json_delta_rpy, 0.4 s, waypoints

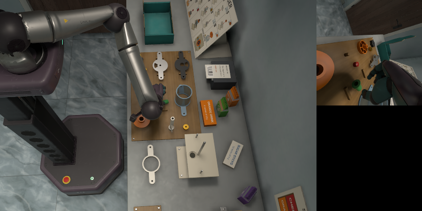R 502 25 62, 47 17 -87, -32 95 1, 17, tips 15 25 125, 15 69 126, 7 43 74, -9 40 66, -21 39 59. Base. Camera 437 -541 1163, 4 43 -90, 100 -6 1

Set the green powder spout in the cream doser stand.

{"arm": {"position": {"x": 12.9, "y": 5.3, "z": -44.3}, "rotation": {"roll": 0.0, "pitch": 0.1, "yaw": 0.9}, "thumb": {"thumb_x": -0.1, "thumb_y": 0.1, "thumb_z": 0.0}, "index": {"index_x": -0.1, "index_y": 0.1, "index_z": 0.0}, "middle": {"middle_x": 0.0, "middle_y": 0.1, "middle_z": 0.2}, "ring": {"ring_x": 0.0, "ring_y": 0.0, "ring_z": 0.1}, "little": {"little_x": -0.1, "little_y": 0.4, "little_z": 0.5}}, "base": {"forward": -0.2, "left": -0.2, "turn_left": 0.0}}
